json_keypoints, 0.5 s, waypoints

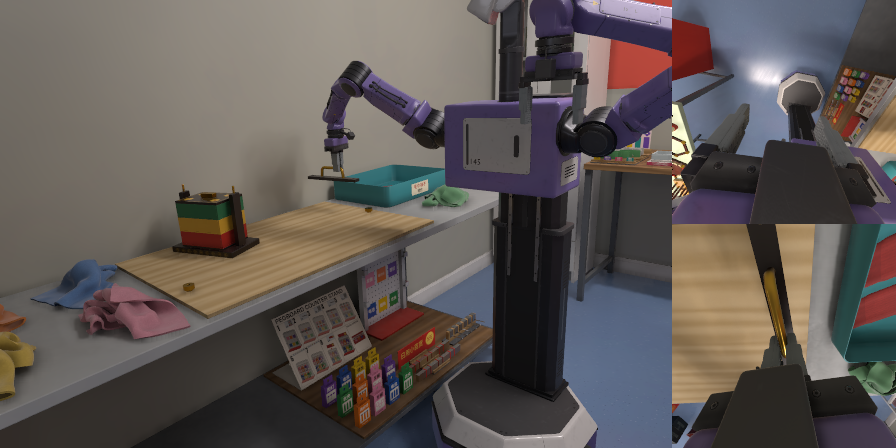R 38 -725 185, 0 0 -100, -99 -14 0, 11. L 350 239 409, 0 0 -100, 0 -100 0, 94. Base. Camera 1356 661 510, -65 -70 -28, -72 69 -8
{"right": {"points": [38.4, -724.4, 304.6, 53.5, -722.4, 184.5, 22.5, -726.8, 184.6]}, "left": {"points": [350.1, 239.3, 529.4, 350.2, 182.4, 409.3, 350.2, 296.4, 409.5]}, "base": [0.0, 0.0, 0.000]}

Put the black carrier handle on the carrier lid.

{"right": {"points": [111.1, -728.9, 415.4, 120.7, -725.7, 295.4, 101.4, -732.5, 295.4]}, "left": {"points": [349.8, 239.8, 529.4, 349.8, 182.8, 409.4, 349.8, 296.8, 409.4]}, "base": [0.8, 0.0, 0.000]}
